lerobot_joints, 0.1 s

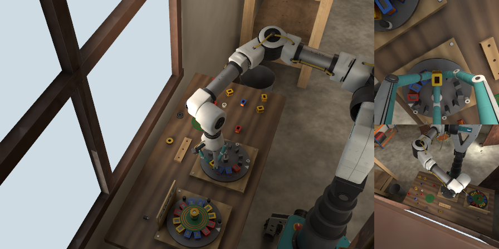R joints 98 5 -107 80 -81 80 -53, 477 110 64, -4 -8 -100, 59 -81 4, 22, tips 0 -17 199, 15 9 199, -15 9 199. Torso joints 348. Base. Camera 147 951 1386, 30 -56 -77, -89 -46 0
{"j1.pos": 97.7, "j2.pos": 5.0, "j3.pos": -106.9, "j4.pos": 80.1, "j5.pos": -81.1, "j6.pos": 80.0, "j7.pos": -53.0, "grip.pos": 12, "thumb_x.pos": 0.0, "thumb_y.pos": -16.9, "thumb_z.pos": 198.9, "index_x.pos": 15.5, "index_y.pos": 8.9, "index_z.pos": 199.2, "middle_x.pos": -14.7, "middle_y.pos": 8.9, "middle_z.pos": 198.6, "t1.pos": 347.7, "forward.pos": 0.0, "left.pos": 0.0, "turn_left.pos": 0.0}

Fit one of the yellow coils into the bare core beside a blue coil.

{"j1.pos": 97.1, "j2.pos": 5.0, "j3.pos": -107.3, "j4.pos": 80.0, "j5.pos": -81.6, "j6.pos": 79.4, "j7.pos": -52.9, "grip.pos": 4, "thumb_x.pos": 0.0, "thumb_y.pos": -7.8, "thumb_z.pos": 196.4, "index_x.pos": 3.2, "index_y.pos": 0.3, "index_z.pos": 194.3, "middle_x.pos": -4.3, "middle_y.pos": 3.5, "middle_z.pos": 194.9, "t1.pos": 347.7, "forward.pos": 0.0, "left.pos": 0.1, "turn_left.pos": 0.0}
